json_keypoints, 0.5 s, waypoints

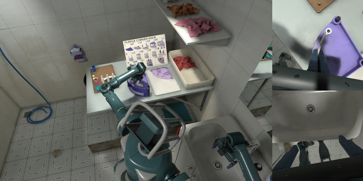R 380 -202 181, 0 0 -100, -18 -98 0, 110. L 302 606 142, -14 32 -94, 93 38 -1, 3. Base. Camera -171 -304 1165, 31 60 -74, 85 -52 -6
{"right": {"points": [380.4, -201.5, 301.4, 391.7, -137.7, 181.3, 368.9, -265.7, 181.5]}, "left": {"points": [319.2, 567.1, 254.9, 313.2, 609.9, 142.3, 291.7, 601.1, 142.5]}, "base": [0.0, 0.0, 0.000]}

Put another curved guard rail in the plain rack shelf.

{"right": {"points": [379.7, -201.2, 301.3, 391.7, -137.7, 181.1, 368.9, -265.6, 181.5]}, "left": {"points": [319.5, 567.3, 240.7, 312.0, 609.3, 128.1, 293.5, 601.8, 128.2]}, "base": [0.2, -0.3, 0.000]}
